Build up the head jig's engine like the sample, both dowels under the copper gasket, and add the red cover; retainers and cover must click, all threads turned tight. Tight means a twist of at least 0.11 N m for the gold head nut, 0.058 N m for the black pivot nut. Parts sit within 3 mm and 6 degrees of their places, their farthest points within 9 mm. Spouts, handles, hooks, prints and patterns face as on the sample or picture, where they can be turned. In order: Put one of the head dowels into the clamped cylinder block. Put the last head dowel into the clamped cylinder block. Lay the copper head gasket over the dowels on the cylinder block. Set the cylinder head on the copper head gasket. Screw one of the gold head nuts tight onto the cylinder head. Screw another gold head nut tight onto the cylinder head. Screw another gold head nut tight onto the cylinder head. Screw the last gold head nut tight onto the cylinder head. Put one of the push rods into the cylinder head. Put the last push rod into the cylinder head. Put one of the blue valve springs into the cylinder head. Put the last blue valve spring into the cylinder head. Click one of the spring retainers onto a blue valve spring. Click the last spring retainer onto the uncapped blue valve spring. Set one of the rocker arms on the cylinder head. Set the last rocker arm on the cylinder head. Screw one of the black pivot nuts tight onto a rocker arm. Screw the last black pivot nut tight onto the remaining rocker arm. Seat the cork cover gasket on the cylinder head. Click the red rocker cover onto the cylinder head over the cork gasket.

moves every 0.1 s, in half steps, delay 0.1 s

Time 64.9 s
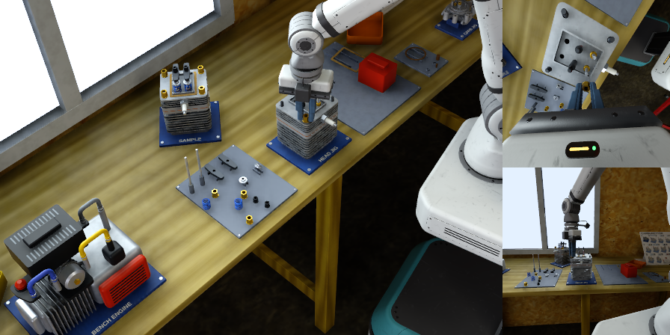C547 R515779536500600500596500471014e594672527

R500500500500502500500
hold
hold
R500500500500500500510
R500500500500500500505
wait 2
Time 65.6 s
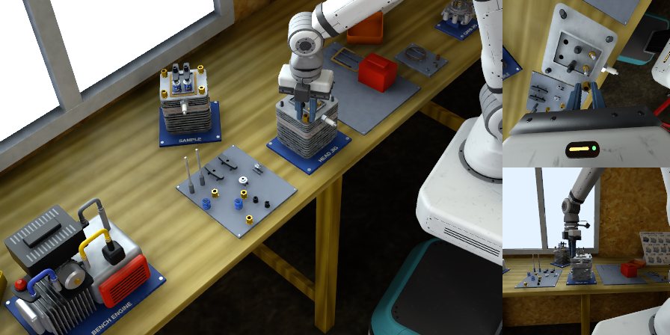C547 R515779536500600500596500471019e594672527

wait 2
R500488500
R495476496500496500500
R478470483500474500500
R460476472500448500500
R446496463500424500500
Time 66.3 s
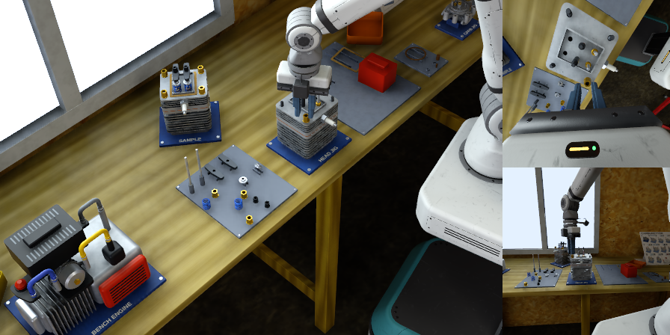C547 R511775533500600500599500483019e593672526

R442518458500410500500
R444534458500404500500
R445542461500402500500
R449546462500402500500
R448548464500402500500
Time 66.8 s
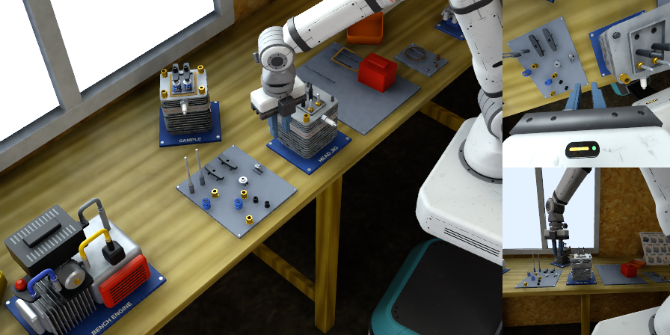C547 R497782523501600500578499563019e577679523

R448548464499402502500
R450548464498402501500
R451548462498402499500
R450550464500404500500
R457554469499410502500
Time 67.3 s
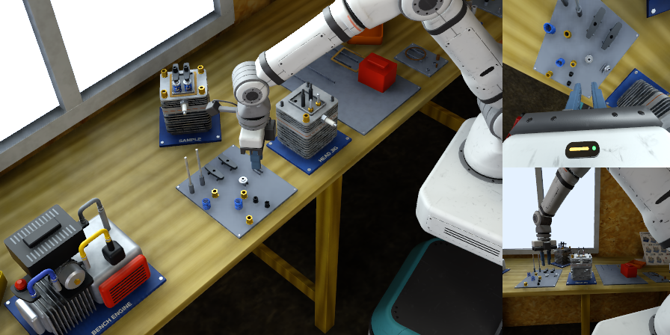C547 R483795513501600500498500600019e561689519

R466554475499422502500
R481544486500452500500
R492530493500480500500
R500514500
R502504501
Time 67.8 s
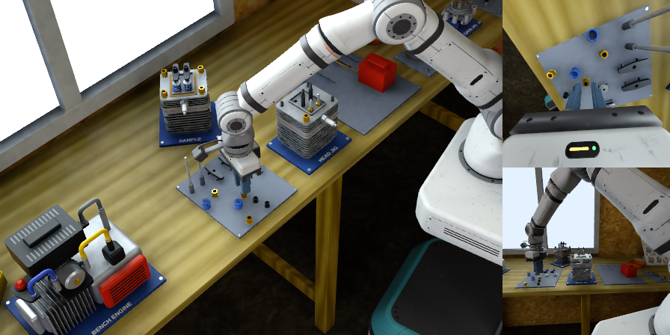C547 R477806508501600500452501588019e554696516

hold
hold
R500510500
R500518500
R500522500
R500518500
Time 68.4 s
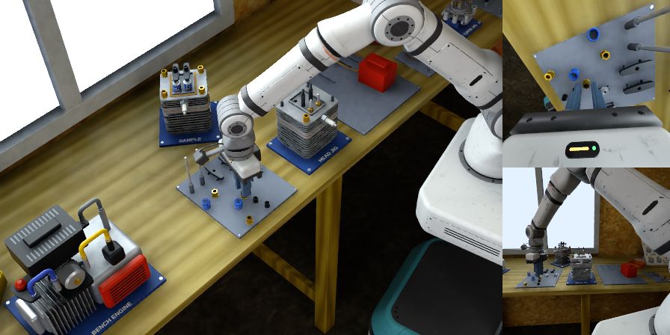C547 R477809508501600500452500588019e553697516

R500510500
R500504500
hold
R502500501500500500488
hold
hold
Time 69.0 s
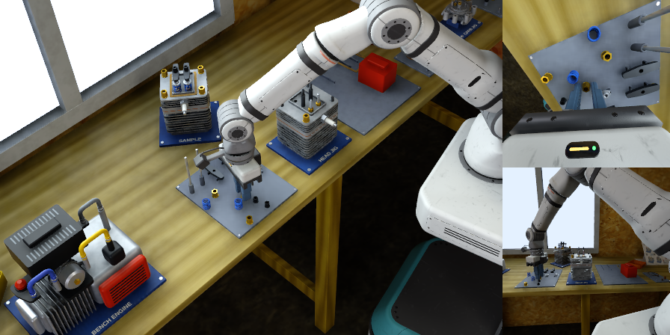C547 R477811509501600500452501588018e552698516

hold
hold
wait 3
R500486500
R505472506500496500500
R517452522500482500500
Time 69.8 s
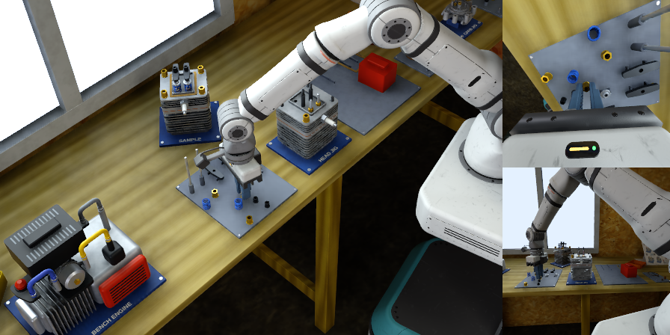C547 R477810509501600500452500588012e554696517

R530438540500466500500
R540430554500450500500
R546428562500440500500
R547426566500434500500
R549426567500434500500
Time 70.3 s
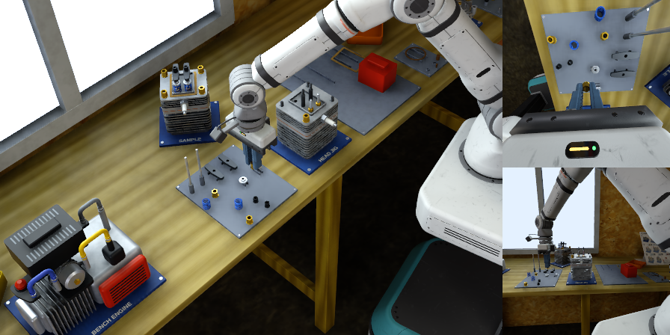C547 R486792521500600499421500561012e568684524

R549428567502434499500
R547428566502432499500
R547426566500432500500
R549426567500434500500
R550428565500434500500
